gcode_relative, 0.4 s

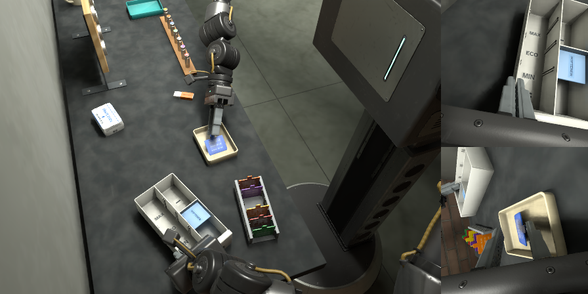R 405 -149 47, 38 69 -62, 5 -68 -73, 35. L 586 159 47, 23 -57 -79, -92 -38 0, 2. Camera 604 460 817, -21 -57 -80, -94 34 0

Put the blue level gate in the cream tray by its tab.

T1 G91 G1 X0.6 Y-4.5 Z3.8 A0.0 B0.0 C0.0 S39.8
T2 G91 G1 X0.0 Y0.0 Z0.0 A0.0 B0.0 C0.0 S0.0
